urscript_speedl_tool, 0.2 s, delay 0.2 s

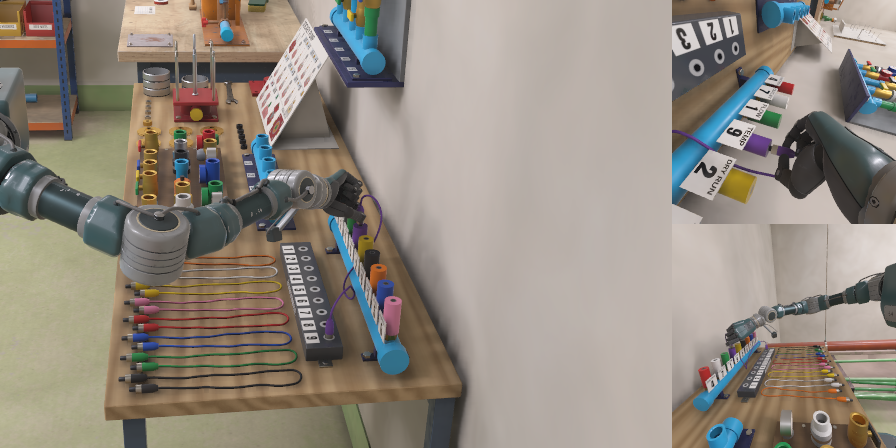R 96 757 1583, 86 49 15, -16 -2 99, 1, tips 16 36 106, 18 58 109, 6 45 63, -10 43 56, -22 42 51. Base. Camera 915, 2 44 90, 100 -5 0

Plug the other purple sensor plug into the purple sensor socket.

speedl(in_tool([0.024, -0.004, 0.005, 0.00, 0.00, 0.00]), a=5)
rq_move(255)
set_thumb([0.000, 0.000, 0.000])
set_index([0.000, 0.000, 0.000])
set_middle([0.000, 0.000, 0.000])
set_ring([0.000, 0.000, 0.000])
set_little([0.000, 0.000, 0.000])
set_base([0.000, 0.000, 0.00])
